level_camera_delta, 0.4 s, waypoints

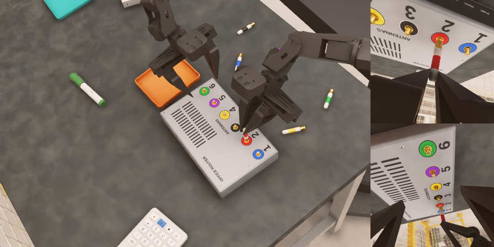R -113 804 523, 32 85 -42, 80 -1 59, 66. L -30 816 413, -55 71 -45, 63 -1 -78, 7. Camera 916, -16 87 47, 98 18 0

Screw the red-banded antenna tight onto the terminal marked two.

R500499500499500500499 L500500500499551499496
